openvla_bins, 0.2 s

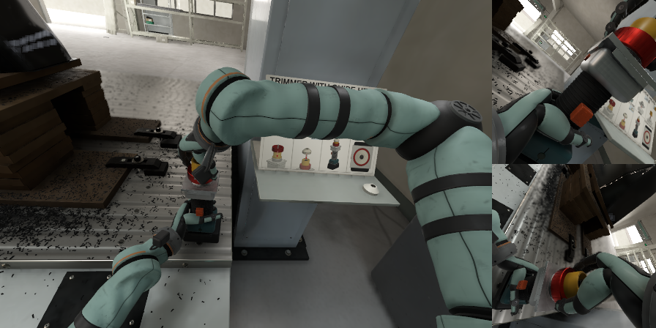R -93 11 403, 5 63 77, -83 -41 39, 49, tips 12 9 105, 18 71 105, 3 70 105. L -81 110 492, 92 -14 38, 38 58 -72, 21, tips 11 -11 107, 21 -48 99, 4 -41 99. Base. Head -24 20. Camera 485, 12 -80 -59

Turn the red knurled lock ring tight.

127 128 128 117 197 178 108 128 128 128 128 128 128 128 128 128 128 128 128 128 128 128 19 128 128 128 128 128 128 128 128 128 128 128 128 128 128
